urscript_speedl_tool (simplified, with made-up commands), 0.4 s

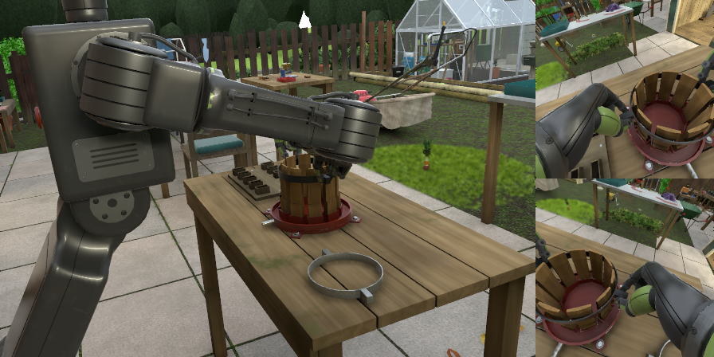R 117 384 1090, -15 91 39, 93 -1 38, 2, tips 18 35 124, 18 58 125, 7 45 63, -10 43 56, -22 42 51. L 41 383 1271, 16 91 -38, -93 1 -37, 1, tips 15 -37 124, 16 -60 125, 7 -45 63, -10 -42 56, -22 -42 50. Base. Camera 1286, -2 32 95, 100 8 0

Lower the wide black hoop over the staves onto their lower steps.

right: speedl(in_tool([-0.009, -0.001, 0.022, 0.00, 0.00, 0.00]), a=5)
right: rq_move(255)
right: set_thumb([0.000, 0.000, 0.000])
right: set_index([0.000, 0.000, 0.000])
right: set_middle([0.000, 0.000, 0.000])
right: set_ring([0.000, 0.000, 0.000])
right: set_little([0.000, 0.000, 0.000])
left: speedl(in_tool([-0.011, 0.001, 0.023, 0.00, 0.00, 0.00]), a=5)
left: rq_move(255)
left: set_thumb([0.000, 0.000, 0.000])
left: set_index([0.000, 0.000, 0.000])
left: set_middle([0.000, 0.000, 0.000])
left: set_ring([0.000, 0.000, 0.000])
left: set_little([0.000, 0.000, 0.000])
set_base([0.000, 0.000, 0.000])
